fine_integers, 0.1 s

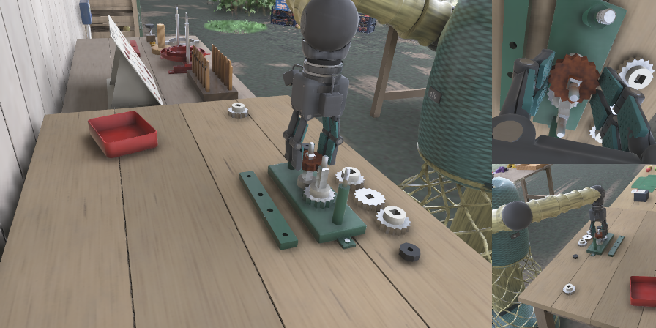R 582 303 89, 0 0 -100, -96 -28 0, 55. Base. Camera 742 909 418, -6 -86 -50, -100 4 4
58219,30284,8863,-25110,18866,40,5508,0,0,0

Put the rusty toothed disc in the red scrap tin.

58210,30204,12849,-25116,18877,47,4521,21,-1,-2
